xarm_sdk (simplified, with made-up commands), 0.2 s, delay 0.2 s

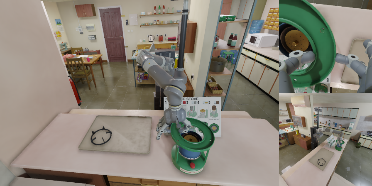R 726 -45 1165, -1 6 -100, -4 -100 -6, 42, tips 0 -35 159, 30 95 176, 0 30 160, -30 94 176. Base. Camera 1284 -190 1761, -86 -6 -51, -3 100 -7
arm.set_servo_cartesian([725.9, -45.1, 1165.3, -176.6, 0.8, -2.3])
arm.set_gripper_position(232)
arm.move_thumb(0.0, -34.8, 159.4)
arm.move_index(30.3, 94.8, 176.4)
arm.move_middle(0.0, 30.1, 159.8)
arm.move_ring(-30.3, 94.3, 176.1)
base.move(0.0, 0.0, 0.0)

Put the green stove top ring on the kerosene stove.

arm.set_servo_cartesian([725.9, -44.0, 1162.5, -176.0, 0.4, -2.4])
arm.set_gripper_position(148)
arm.move_thumb(0.0, -22.3, 152.4)
arm.move_middle(0.0, 17.5, 157.1)
arm.move_ring(-30.3, 95.0, 176.0)
base.move(0.1, 0.0, 0.0)
